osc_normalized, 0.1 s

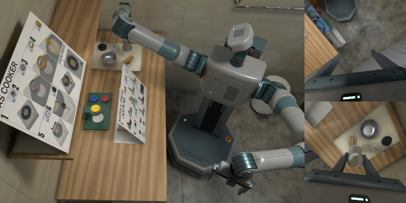R -53 -741 195, -1 0 -100, -34 -94 0, 57. L 646 160 347, 0 0 -100, 0 100 0, 128. Base. Camera 1101 -14 1505, -50 -22 -84, -45 89 4

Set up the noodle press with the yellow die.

[0.146, 0.013, 0.029, 0.001, 0.001, 0.080, 0.24, 0.000, 0.000, 0.000, 0.000, 0.000, 0.000, -1.00, 0.000, 0.000, 0.000]
